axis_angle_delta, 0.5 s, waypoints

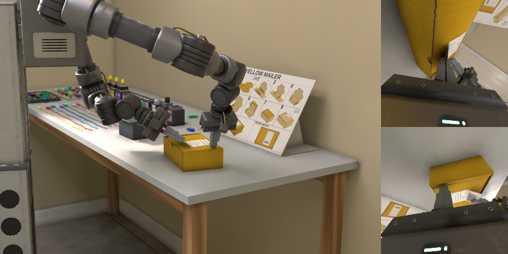R 537 -61 85, -7 44 -90, -99 -16 0, 0. L 439 8 88, 80 -34 -49, 55 9 83, 1. Base. Camera 116 -1924 595, 18 96 -23, 98 -18 1

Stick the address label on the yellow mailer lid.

right position: 0.0 0.0 -0.5; rotation: 0.04 -0.60 -0.80 0.7
left position: 0.0 0.0 0.3; rotation: 0.07 0.35 -0.93 0.6; gripper: 1.6
base: 0.0 0.0 0.0
